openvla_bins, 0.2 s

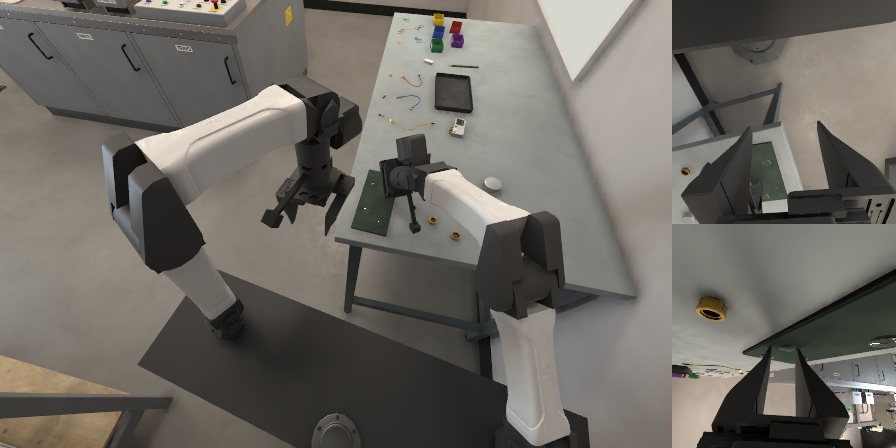R 158 -94 801, -17 -17 97, -97 20 -14, 28. L -55 2 560, 0 57 82, -92 -32 23, 75. Camera 1493, 0 -54 -84

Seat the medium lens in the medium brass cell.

128 128 128 129 128 128 87 128 128 128 128 128 128 255
